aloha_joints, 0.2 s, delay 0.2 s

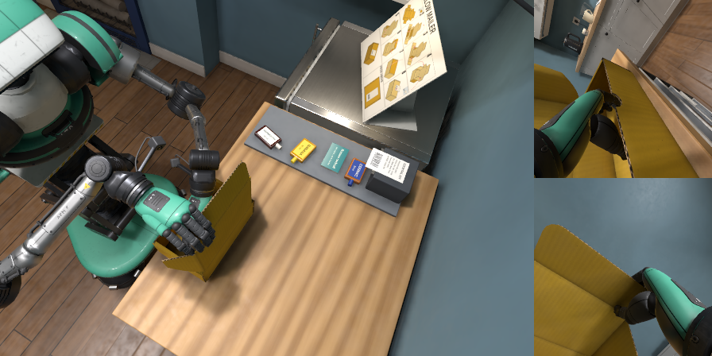R joints 92 35 -62 110 18 -84 64, 641 -91 1098, 62 -5 -78, 78 -6 62, 15, tips 15 32 125, 21 61 125, 4 62 125, -12 61 121, -28 62 109. L joints 65 19 -46 90 66 -74 -50, 572 -32 865, 34 -5 -94, 5 100 -4, 92, tips 10 8 124, 18 -100 125, 4 -99 126, -13 -101 122, -28 -99 105. Torso joints 175. Base. Camera 815 -237 1724, -17 45 -87, 88 46 6
[1.130, 0.328, -0.803, 1.576, 1.147, -1.287, -0.866, 0.96, 0.010, 0.008, 0.124, 0.018, -0.100, 0.125, 0.004, -0.099, 0.126, -0.013, -0.101, 0.122, -0.028, -0.099, 0.105, 1.612, 0.618, -1.089, 1.919, 0.320, -1.470, 1.116, 0.15, 0.015, 0.032, 0.125, 0.021, 0.061, 0.125, 0.004, 0.062, 0.125, -0.012, 0.061, 0.121, -0.028, 0.062, 0.109, 0.175, 0.000, 0.000, 0.000]

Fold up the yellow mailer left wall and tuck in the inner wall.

[1.123, 0.324, -0.807, 1.548, 1.151, -1.279, -0.886, 0.81, 0.015, 0.002, 0.126, 0.020, -0.097, 0.126, 0.004, -0.098, 0.126, -0.013, -0.100, 0.122, -0.028, -0.100, 0.105, 1.491, 0.710, -1.253, 2.052, -0.271, -1.340, 1.390, 0.00, 0.019, 0.068, 0.107, 0.020, 0.042, 0.118, 0.004, 0.053, 0.121, -0.012, 0.056, 0.121, -0.027, 0.059, 0.109, 0.172, 0.000, 0.000, 0.000]
